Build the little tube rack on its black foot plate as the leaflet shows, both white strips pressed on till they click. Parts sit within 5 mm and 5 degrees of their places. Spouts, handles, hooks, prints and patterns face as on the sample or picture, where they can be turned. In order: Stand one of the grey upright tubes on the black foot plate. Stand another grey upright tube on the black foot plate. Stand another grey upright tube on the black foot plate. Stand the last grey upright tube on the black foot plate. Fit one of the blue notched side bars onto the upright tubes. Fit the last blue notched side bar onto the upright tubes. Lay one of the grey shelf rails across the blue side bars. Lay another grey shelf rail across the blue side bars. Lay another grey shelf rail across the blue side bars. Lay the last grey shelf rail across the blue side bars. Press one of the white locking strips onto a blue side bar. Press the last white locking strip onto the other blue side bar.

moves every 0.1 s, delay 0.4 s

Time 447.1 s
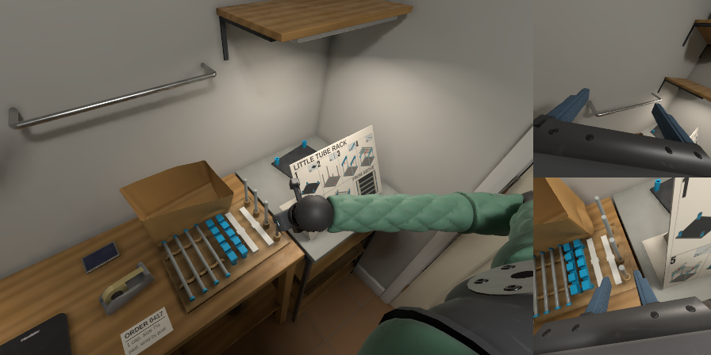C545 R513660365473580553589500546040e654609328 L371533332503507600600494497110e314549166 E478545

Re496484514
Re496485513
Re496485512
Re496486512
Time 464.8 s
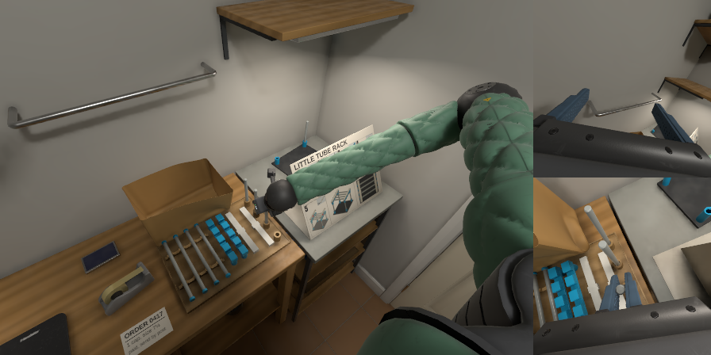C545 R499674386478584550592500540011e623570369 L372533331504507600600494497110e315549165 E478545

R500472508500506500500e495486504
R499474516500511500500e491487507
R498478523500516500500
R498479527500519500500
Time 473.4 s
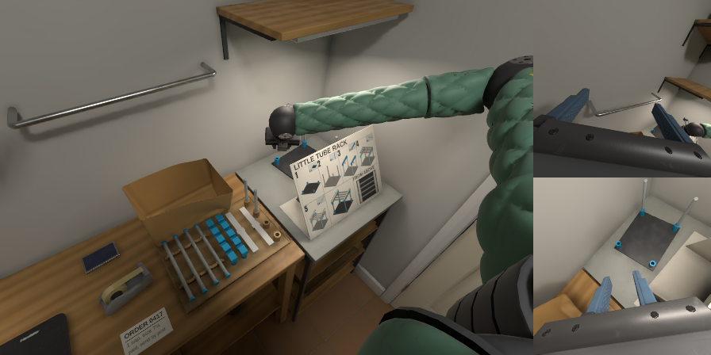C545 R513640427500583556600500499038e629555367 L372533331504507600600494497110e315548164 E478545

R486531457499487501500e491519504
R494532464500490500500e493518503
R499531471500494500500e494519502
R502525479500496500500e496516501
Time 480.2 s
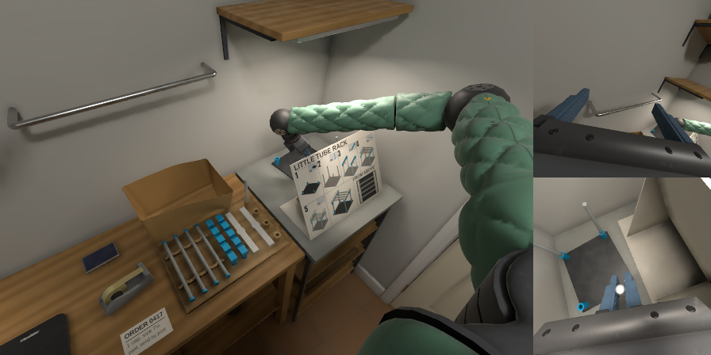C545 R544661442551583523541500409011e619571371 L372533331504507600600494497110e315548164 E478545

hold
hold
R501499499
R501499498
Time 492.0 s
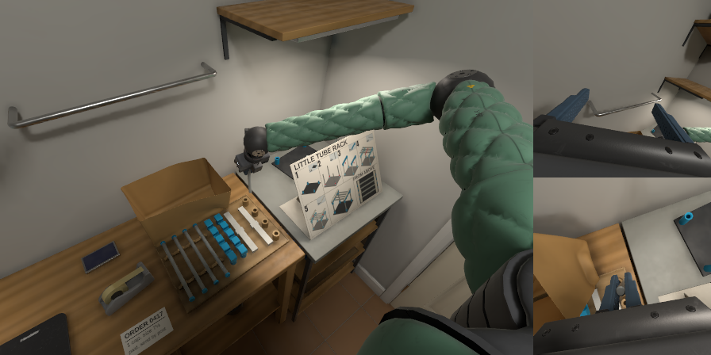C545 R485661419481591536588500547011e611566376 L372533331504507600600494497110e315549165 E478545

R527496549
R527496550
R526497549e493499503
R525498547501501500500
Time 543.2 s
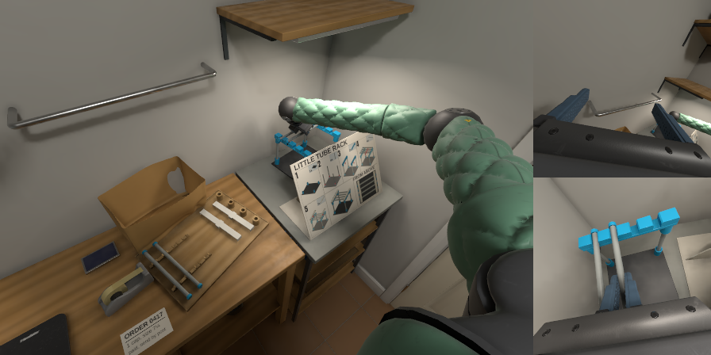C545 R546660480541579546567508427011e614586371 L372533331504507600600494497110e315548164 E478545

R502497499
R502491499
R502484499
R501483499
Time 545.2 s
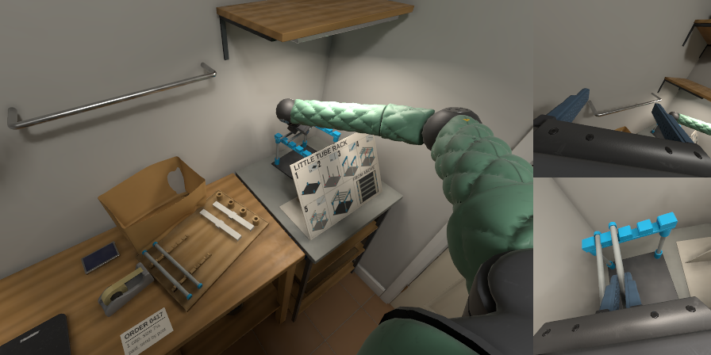C545 R545660479544575549568508427011e613586371 L372533331504507600600494497110e315548164 E478545

hold
R501499500500500500500
hold
hold
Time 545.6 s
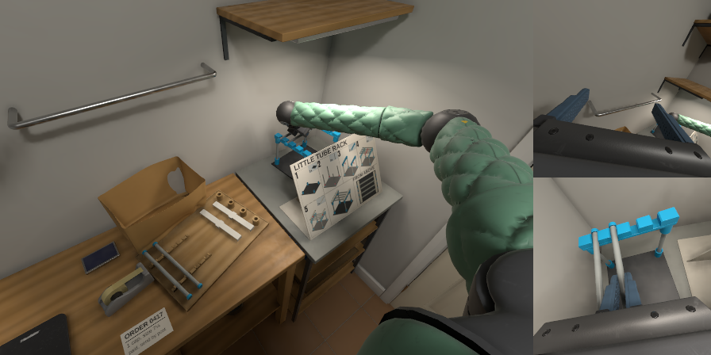C545 R545662480544576549568508427011e613587371 L372533331504507600600494497110e315548164 E478545

hold
R501498499
hold
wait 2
R501499499500500500514
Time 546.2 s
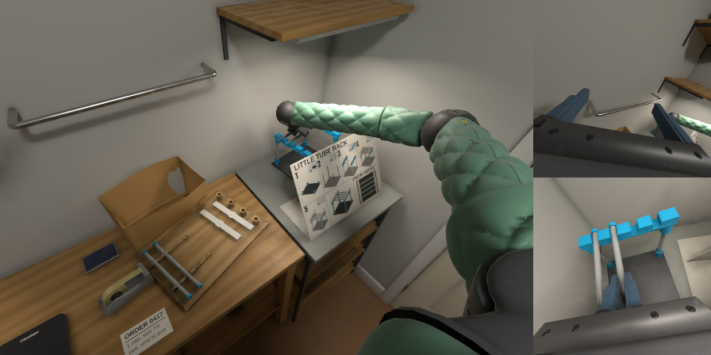C545 R545662480544576549568508427011e613587371 L372533331504507600600494497110e315548164 E478545

hold
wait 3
R502495499
R502489499
R501483497501499500500
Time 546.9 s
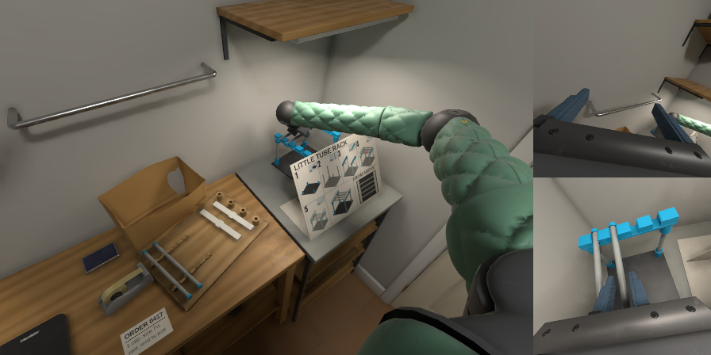C545 R545662479544576549568508427025e613587371 L372533331504507600600494497110e315548164 E478545

R500480495501498500500
R493481490500495499500
R483485483499490499500
R474490476498486499500e502496500
R469494471498483499500e504495499
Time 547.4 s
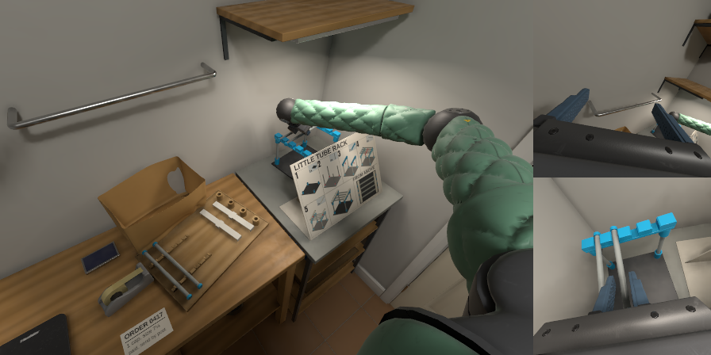C545 R545658479544575549568508427025e614585370 L372533331504507600600494497110e315548163 E478545

R464497467498481499500e501498500
R462498463498481499500e500500500
R461500460498482499500e497503501
R461502460498484500500e494505502
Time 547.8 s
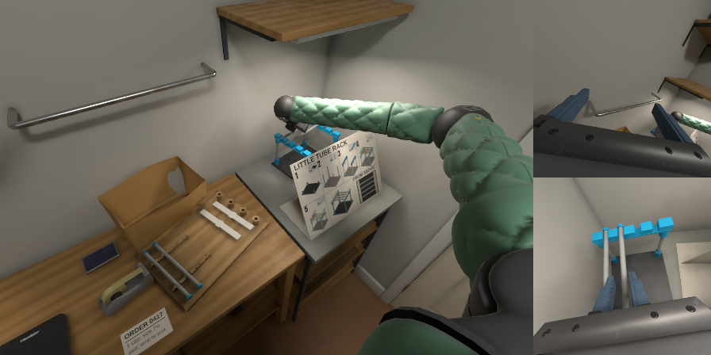C545 R539652473538575554577507437025e618583369 L372533331504507600600494497110e315548164 E478545

R462504459498486500500e491506503
R463504458499488499500e489507504
R463506458499489499500e485508506
R462507457499490500500e481510507
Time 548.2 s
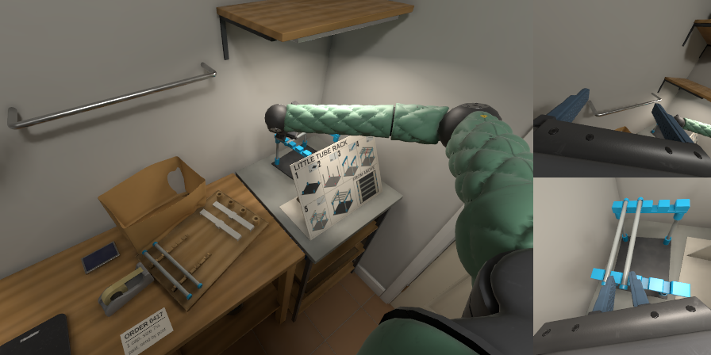C545 R522651458523576560592504460025e620581369 L372533331504507600600494497110e315548164 E478545

R464506457499491500500e482511506
R466508457499491500500e481511506
R467510456499490500500e480511506
R467510455499489499500e479512506
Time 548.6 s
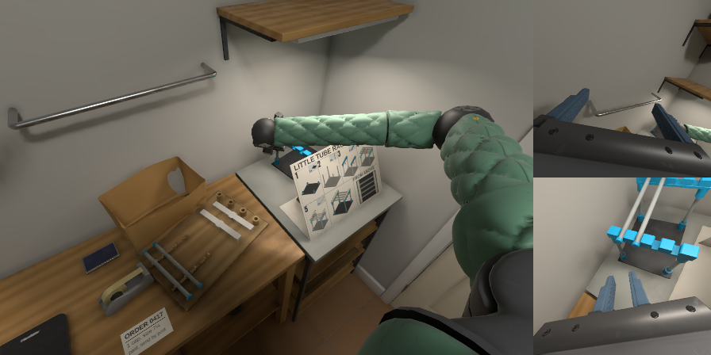C545 R506654441513577562597502478025e617584370 L372533331504507600600494497110e315548164 E478545

R467512454498487499500e479513505
R469513454498487499500e480514504
R469514453498486500500e479513504
R470515453499486500500e478513504
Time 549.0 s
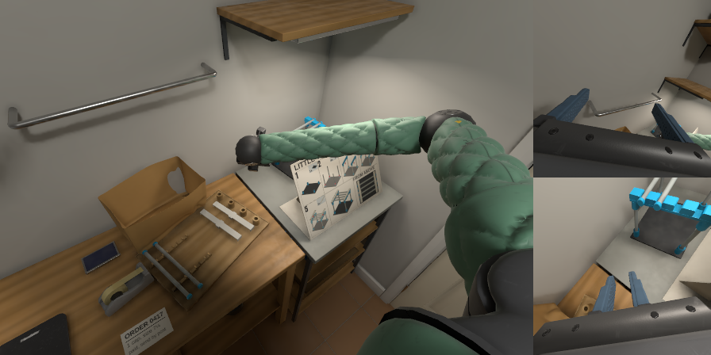C545 R490657423504578563600502491025e611588372 L372533331504507600600494497110e315548164 E478545

R471516453499485499500e477515503
R472516454498485499500e478514503
R472518452498484499500e477515502
R472518452498483500500e476514502
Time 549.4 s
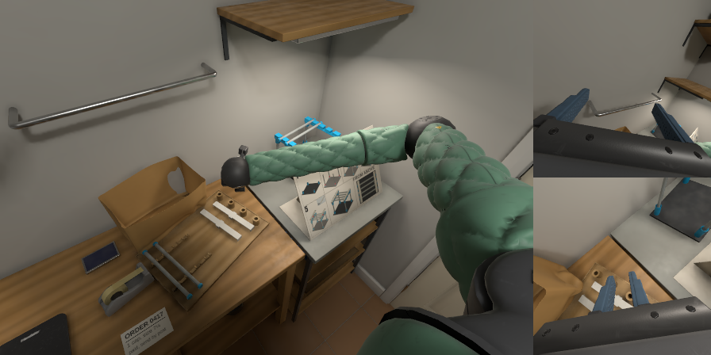C545 R476663403493579561599500511025e603593374 L372533331504507600600494497110e315548165 E478545

R473518452498483500500e475513502
R473518452498483499500e473515501
R474518452498484499500e472515500
R474518452498484499500e471515500
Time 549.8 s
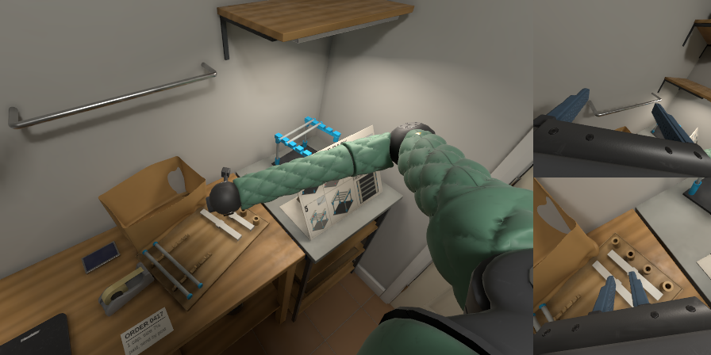C545 R463671383482581556595499532025e595599375 L372533331504507600600494497110e315549165 E478545

R474517452498483500500e470514500
R475517453498484499500e469513500
R477516457499485499500e470512499
R481513464499488500500e474510498
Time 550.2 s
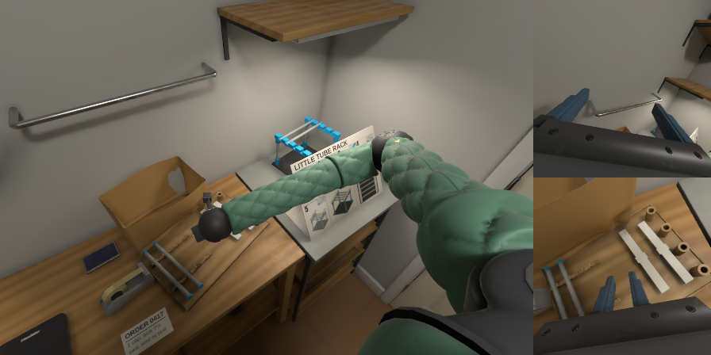C545 R451679363470582548584499554025e585605375 L372533331503507600600494497110e315549165 E478545

R487509474499491500500
R493505483499494500500
R497502491499497500500
hold
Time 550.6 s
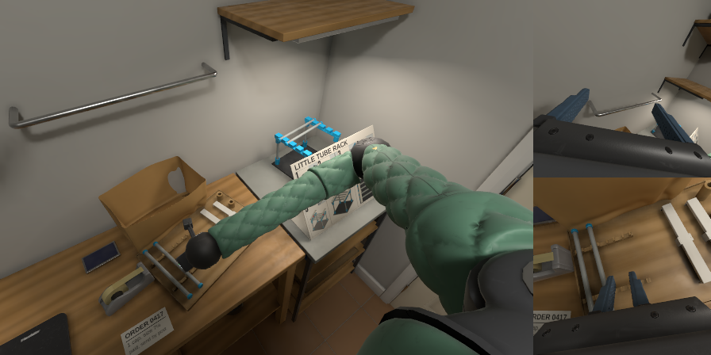C545 R440687344461584538569499572025e573610375 L372533331503507600600494497110e315549165 E478545

hold
hold
hold
R497500503
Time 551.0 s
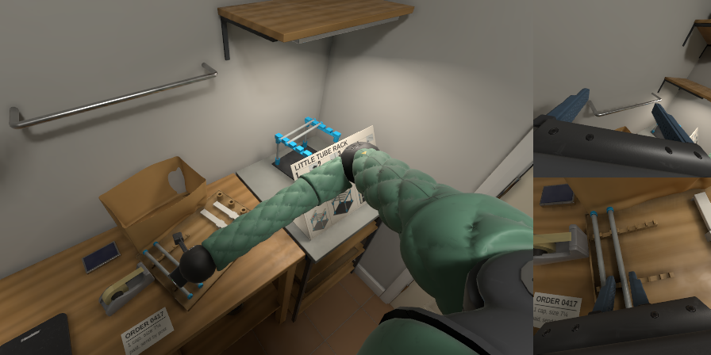C545 R436690336458584533562500579025e568613374 L373533332504507600600494497110e315549166 E478545

R491503507
R484506512
R480509515e481500501
R482511515e482500501
R487512512e486503499
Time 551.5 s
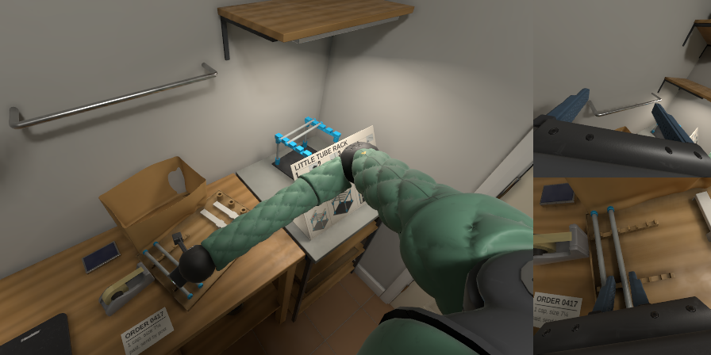C545 R435690337458584533562500579025e567613374 L372533332504507600600494497110e315549165 E478545

R493511506e490505498
R497509502e493504498
R500505500
hold
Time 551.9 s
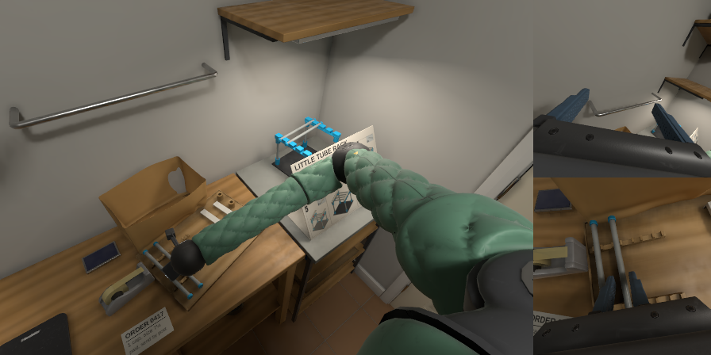C545 R428694343458584533562500579025e561613375 L372533332503507600600494497110e315549165 E478545

hold
R501499500500500500475
hold
hold
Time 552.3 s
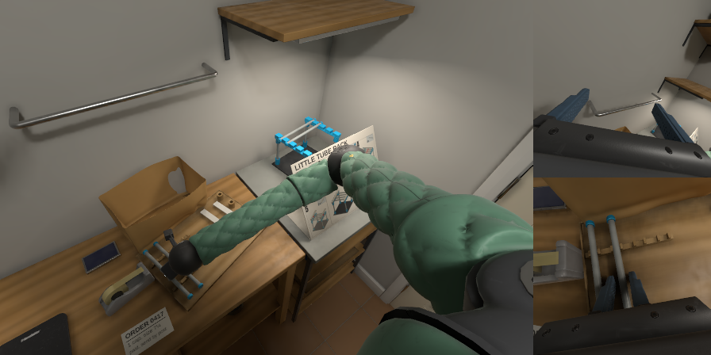C545 R425699345458584533562500579025e559615374 L373533331504507600600494497110e316549165 E478545

R501498499
hold
hold
R503495498
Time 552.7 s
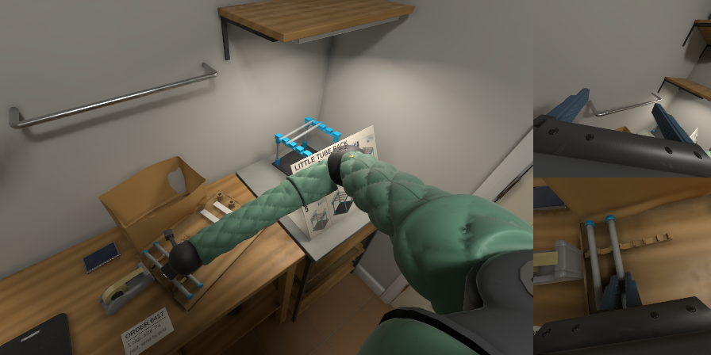C545 R425699345458584533562500579011e559615374 L373533332504507600600494497110e315549165 E478545

R506489496
R511480494
R516471493e510488506
R523466499500504500500e516484507
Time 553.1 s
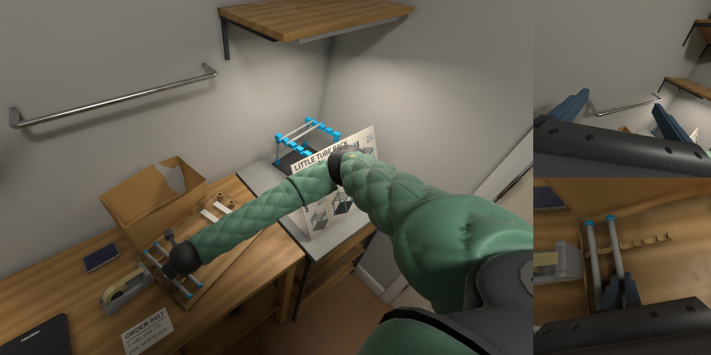C545 R425699345458584533562500578011e559615374 L373533331504507600600494497110e315549165 E478545

R529466510500509501500e523485505
R534469523500514501500e530486503
R536475532500517501500e532489501
R537479537500518501500e531489500
